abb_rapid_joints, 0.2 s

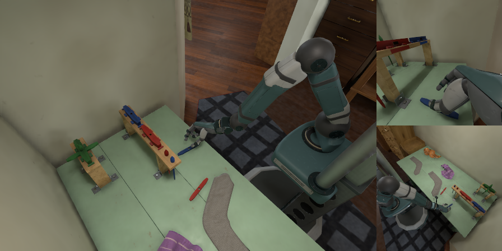R joints -48 28 132 -39 60, 403 429 55, -3 74 -67, 100 6 3, 16, tips 15 25 124, 15 69 126, 6 43 74. Torso joints 492. Base. Camera -32 755 854, 50 -37 -78, -59 -81 0
MoveAbsJ [-47.5,28.0,131.9,-38.8,60.2], vmax, fine, tool0;
g_MoveTo 16.5;
Set_thumb [15.3,25.0,124.0];
Set_index [14.9,69.4,125.6];
Set_middle [6.3,43.4,74.3];
Set_torso [491.9];
Set_base [0.0,0.0,0.0];

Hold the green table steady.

MoveAbsJ [-47.5,30.3,132.8,-42.0,63.2], vmax, fine, tool0;
Set_thumb [15.4,24.3,124.3];
Set_index [15.2,69.8,125.7];
Set_middle [6.2,43.6,73.6];
